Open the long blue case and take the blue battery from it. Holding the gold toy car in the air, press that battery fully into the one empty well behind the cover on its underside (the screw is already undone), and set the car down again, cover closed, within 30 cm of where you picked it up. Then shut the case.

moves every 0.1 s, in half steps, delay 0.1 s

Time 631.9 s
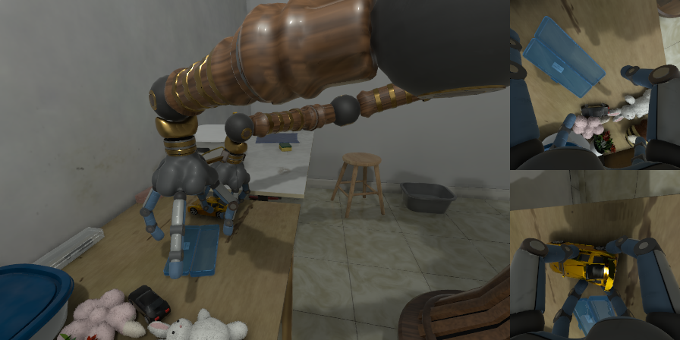C520 R473598438473595516544527414075t500447675i550490677m489542674r458508675e584529478 L468577369501600499600499505130t500575679i646500658m500426679r354500658e540489296

Rt500528490i453519475m516461479r539479478
L502498502
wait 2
R504504501501500496500t500525491i454514476m512462480r538484479
R502504502t500512497i479504493m507483494r518494493
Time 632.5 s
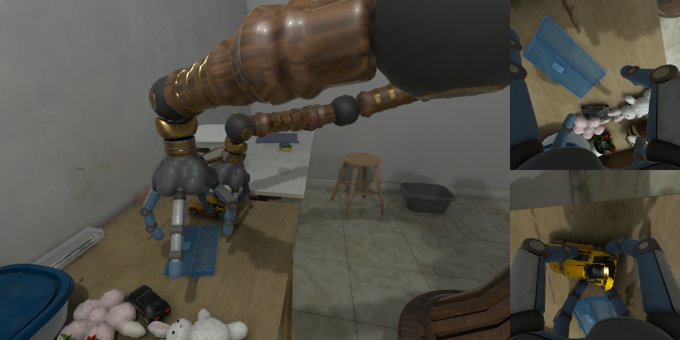C520 R473598438473595516544527414075t500447675i550490677m489542674r458508675e584529478 L468577370501600499600499505130t500575679i646500658m500426679r354500658e540489297

R502504502t500499500i500500501m500500501r500500501
Ri501500500m500501500r499500500
R504502501t500499500i501501500m500502500r499500500
R502502500503500496500t500499500i502501499m501502500r499499500
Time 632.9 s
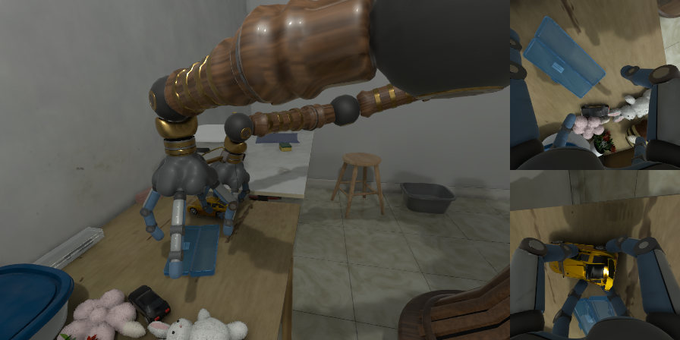C520 R473598438473595516544526414079t500445675i552488677m487543674r456508675e584529478 L468577370501600499600499505130t500575679i646500658m500426679r354500658e540489297

R502500500t500497500i503501499m501504500r497499500
R504498501t500487502i513505501m505520503r481496502 L502496500
R504490503t500477503i519509502m509526504r469495503e493488495
R502478502t500475503i521509502m509528504r468493503
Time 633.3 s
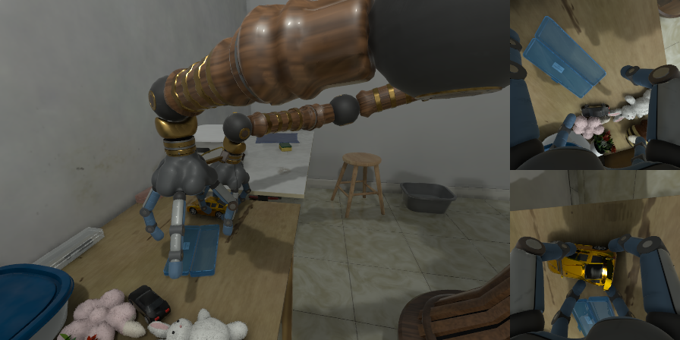C520 R474598438475595517545527415106t500433677i563493678m492559677r441505677e583528478 L468577370501600499600499505130t500575679i646500658m500426679r354500658e540489296

R502458500i517506500m507520501
R504442501t500495500i510503500m504512500r491497500 L502498502
R513430508t500501500 L499502510
R524424513t500503500 L495508524
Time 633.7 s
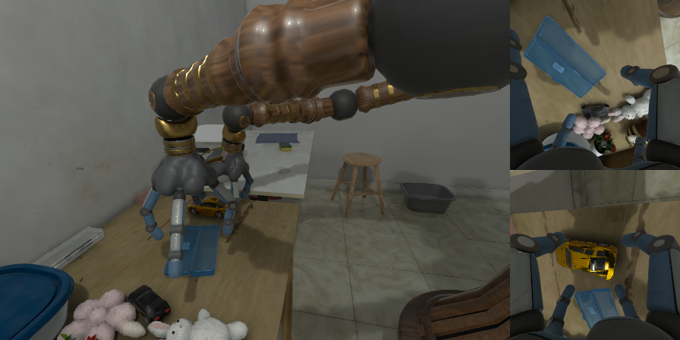C520 R475584439474595517545527415140t500419679i579499679m499578679r421500679e583523480 L467577371501600499600499505130t500575679i646500658m500426679r354500658e540489297

R543418524 L490516545
R562414532e524472560 L484522560
R577420540e533476569 L481526568500498502500
R587428544e541484570 L481524566
